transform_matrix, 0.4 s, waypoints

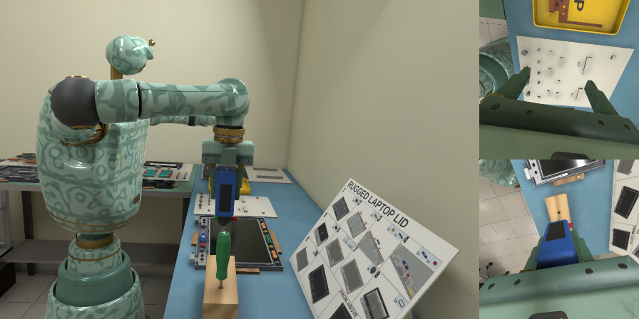R 497 -375 255, 1 0 -100, 99 13 1, 42. L 438 297 144, 0 1 -100, 100 0 0, 97. Base. Camera 550 -1070 488, -4 98 -21, 100 5 7
right matrix: -0.127 0.992 0.005 0.497 0.992 0.127 0.000 -0.375 -0.001 0.005 -1.000 0.255; gripper: 0.042
left matrix: -0.004 1.000 -0.005 0.438 1.000 0.004 0.008 0.297 0.008 -0.005 -1.000 0.144; gripper: 0.097
base: 0.000 0.000 0.000

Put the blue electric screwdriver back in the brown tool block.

right matrix: -0.127 0.992 0.006 0.496 0.992 0.127 -0.001 -0.370 -0.002 0.006 -1.000 0.236; gripper: 0.032
left matrix: -0.004 1.000 -0.004 0.438 1.000 0.004 0.008 0.298 0.008 -0.004 -1.000 0.144
